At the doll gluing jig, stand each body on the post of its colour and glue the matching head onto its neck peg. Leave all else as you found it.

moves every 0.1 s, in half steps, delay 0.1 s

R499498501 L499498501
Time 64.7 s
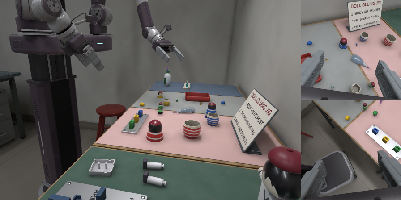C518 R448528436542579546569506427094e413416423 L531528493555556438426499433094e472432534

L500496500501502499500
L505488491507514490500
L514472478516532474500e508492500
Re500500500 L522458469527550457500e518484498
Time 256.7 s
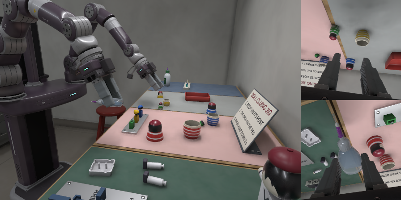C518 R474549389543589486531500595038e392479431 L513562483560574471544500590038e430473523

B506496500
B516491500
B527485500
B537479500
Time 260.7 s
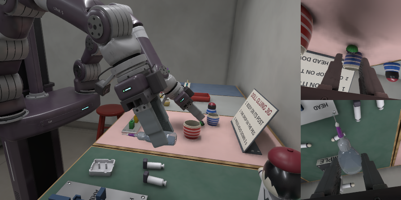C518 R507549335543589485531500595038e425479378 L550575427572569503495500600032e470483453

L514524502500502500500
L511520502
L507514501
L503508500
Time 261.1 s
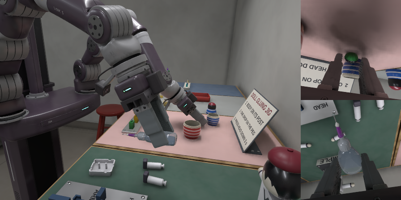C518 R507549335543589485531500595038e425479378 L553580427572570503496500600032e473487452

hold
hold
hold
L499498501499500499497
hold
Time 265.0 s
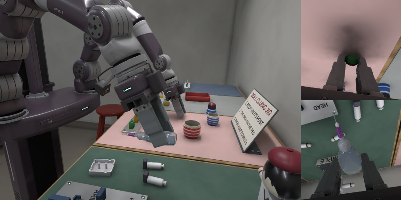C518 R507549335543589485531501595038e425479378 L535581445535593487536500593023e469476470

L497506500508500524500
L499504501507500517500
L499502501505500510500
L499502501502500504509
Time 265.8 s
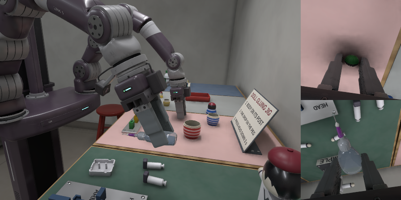C518 R507549335543589485531500595038e425479378 L535582445516599494536500593032e475481468

L499492501492500476500
L499494501490500472500
L499496501488500471500
L499496501488500471500
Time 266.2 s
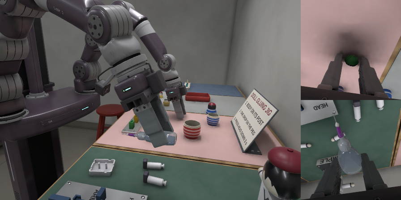C518 R507549335543589485531500595038e425479378 L535582445532594488536500593032e471477470

L499496501490500469500
L500496500488500471500
L499496499488500471500e503500500
L497496500488500471500
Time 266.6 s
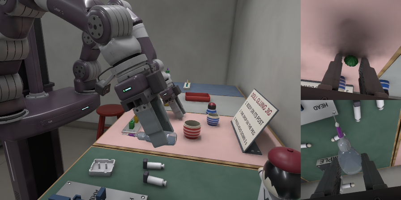C518 R507549335543589485531500595038e425479378 L535581445552583480536500593032e467476471

L497496503492500476500
L499498501493500481500
L499498501
hold
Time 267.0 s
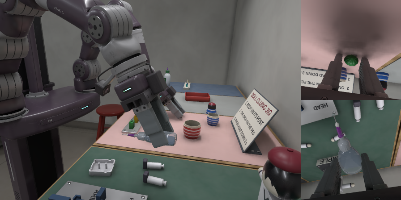C518 R507549335543589485531500595038e425478378 L535581445566571474536500593032e468477471

hold
L500498500
L501498499499500499497
hold
L499498501500500500497
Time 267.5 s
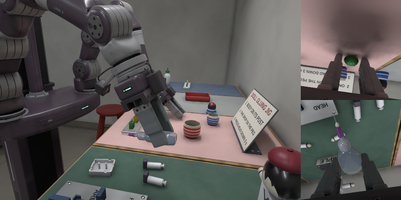C518 R507549335543589485531500595038e425478378 L535581445567569474536500593029e469478471

hold
L499498501500500500497
hold
L499498499500500500497
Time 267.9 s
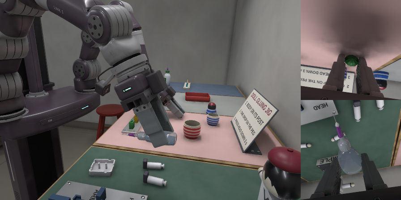C518 R507549335543589485531500595038e425478378 L535581445567569474536500593024e469478471

hold
hold
L499494501503500508500
L499492501507500517497
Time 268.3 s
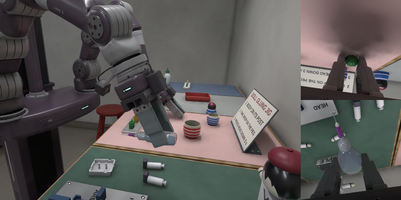C518 R507549335543589485531500595038e425478378 L535581445567570474536500593023e469478471

L500494500510500522500
L500496500510500528500
L499498501510500528500
L497500503512500529500
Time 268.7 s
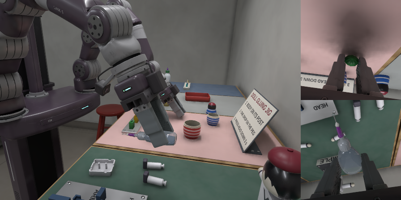C518 R507549335543589485531500595038e425478378 L535580445554581479536500593023e467475471

L497500500512500529500
L497502500512500529500
L497504500512500529500
L497504500510500528500
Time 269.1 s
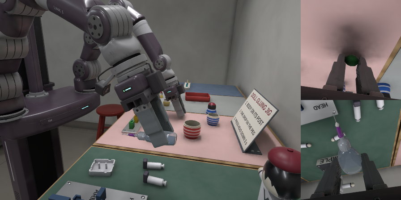C518 R507549335543589485531501595038e425478378 L535581445535593487536500593023e470476470

L499504501508500524500
L499504501507500519500
L497504500
L499502501501500501509
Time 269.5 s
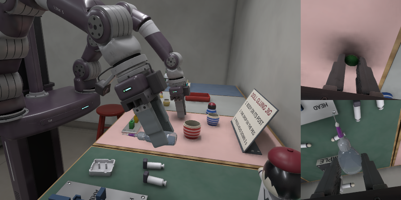C518 R507549335543589485531501595038e425478378 L535582445517598493536500593023e475480468

L499502501
hold
hold
L497498500499500499500
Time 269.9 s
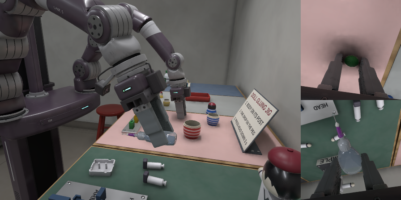C518 R507549335543589485531500595038e425478378 L535583445516598494536500593032e476481468

L497494500497500492500
L499492501493500483500
L500494500490500478500
L499496501489500474500
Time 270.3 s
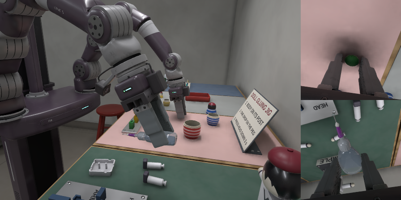C518 R507549335543589485531500595038e425478378 L535582445523597491536500593032e473479469

L499496501488500471500
L499496501490500469500
L497496500490500469500
L497496500488500471500
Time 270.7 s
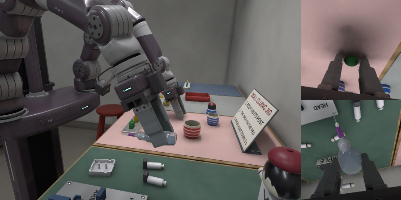C518 R507549335543589485531500595038e425478378 L535582445543589483536500593032e469476471

L499496501488500471500
L499496501490500472500
L499496501492500476500
L500496500492500482500
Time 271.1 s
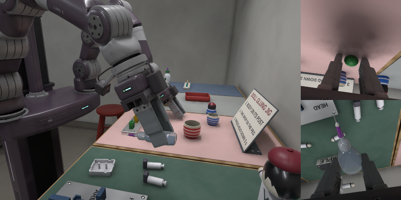C518 R507549335543589485531500595038e425478378 L535581445561576477536500593032e468476471

L500496500495500490500
L499498501498500496500
hold
hold
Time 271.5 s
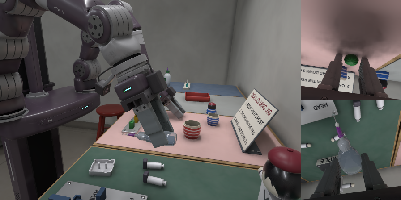C518 R507549335543589485531500595038e425478378 L535581445567569474536500593032e469478471

hold
L499498499500500500497
hold
L499500501500500500497
hold
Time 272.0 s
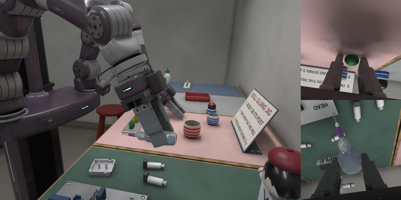C518 R507549335543589485531500595038e425478378 L535581445567569474536500593029e468478471

L499498501500500500497
hold
L500498500500500500497
hold
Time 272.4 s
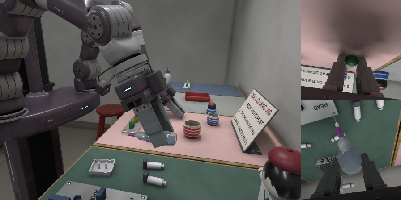C518 R507549335543589485531500595038e425478378 L535581445567569474536500593024e469478471

L497498500501500501500
L497494500503500508500
L499492501505500515500
L499494501508500521500
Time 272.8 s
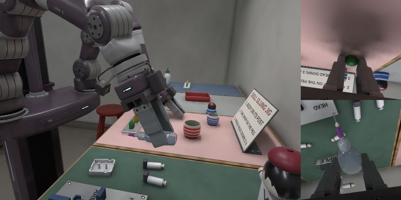C518 R507549335543589485531500595038e425478378 L535581445565572475536500593023e468477471

L500496500511500526500
L499498499512500529500
L497500500510500531500
L499502501510500531500
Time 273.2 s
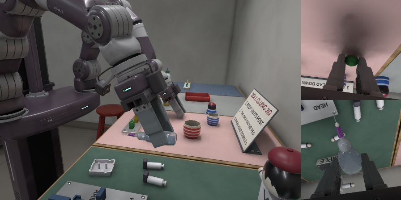C518 R507549335543589485531500595038e425478378 L535580445550584481536500593023e467475471

L499502501512500529500
L497502500512500529500
L497504500510500528500
L497504500508500524500
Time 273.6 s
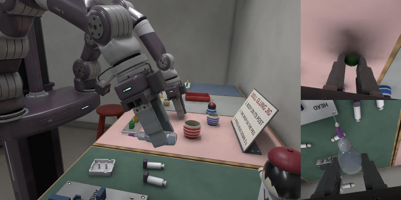C518 R507549335543589485531501595038e425478378 L535581445530595488536500593023e471477470

L497504503508500518500
L499504501505500510500
L497504500500500503509
hold
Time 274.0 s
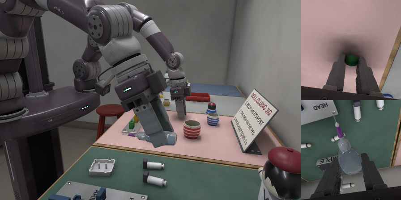C518 R507549335543589485531501595038e425478378 L535582445516599494536500593023e475480468

L499500501500500497500
L500496500497500489500
L497492500493500481500
L499492501489500474500
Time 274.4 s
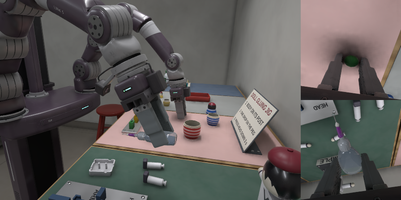C518 R507549335543589485531500595038e425478378 L535582445519598493536500593032e475480468

L500494500487500470500
L499496501488500468500
L499496501488500468500
L499496501490500472500
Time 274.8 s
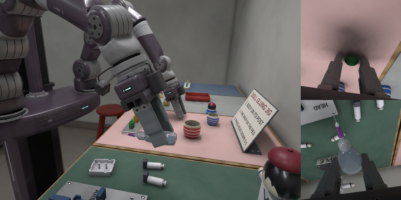C518 R507549335543589485531500595038e425478378 L535582445540590484536500593032e469476470

L499496501493500481500
L499496501495500490500
hold
hold
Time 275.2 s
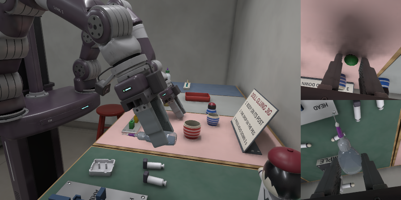C518 R507549335543589485531500595038e425478378 L535581445553582479536500593032e468476471

hold
L499500499
L500500500500500500496
hold
L499498501500500500496
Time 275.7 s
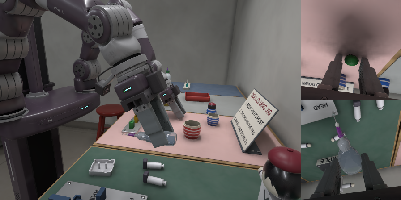C518 R507549335543589485531500595038e425478378 L535581445553582479536500593029e468476471

hold
L497498500500500500496
hold
L500498500500500500496
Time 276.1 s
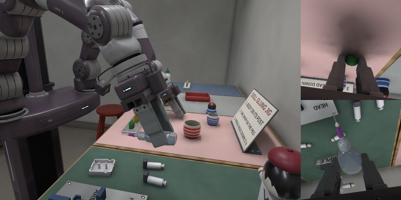C518 R507549335543589485531500595038e425478378 L535581445553582479536500593023e468476471

L500490500
L499480501
L500466500
L504452498
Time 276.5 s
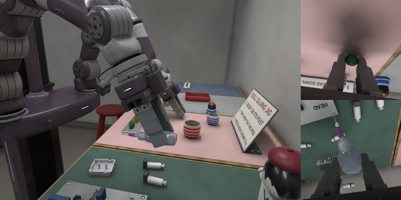C518 R507549335543589485531500595038e425478378 L535579445553582479536500593023e467475471

L510440495
L515432495
L517434493
L517442493499500499500
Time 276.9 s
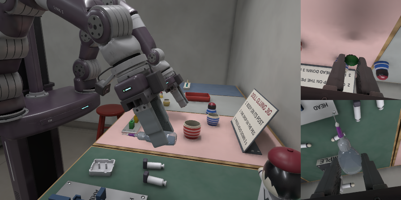C518 R507549335543589485531500595038e425478378 L538567444553582480536500593023e461470474

L515458495
L510476498
L504488498
hold
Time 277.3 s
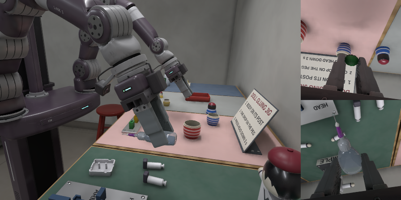C518 R507549335543589485531500595038e425478378 L541558443553582479536500593023e458468475

hold
hold
B497502500
B490506500
B479512500
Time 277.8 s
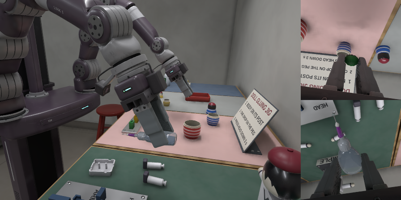C518 R507549335543589486531500595038e425478378 L541558443554582479536500593023e458468475

B468518500
B459523500
B452527500
B448530500
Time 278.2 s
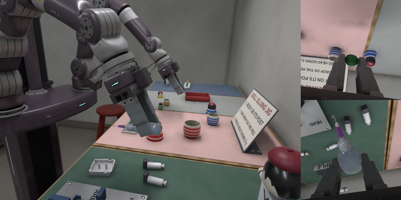C518 R499549348543589486531500595038e417478391 L533558456554582479536500593023e450468488

B446531500
B447530501
B451528501
B456525500
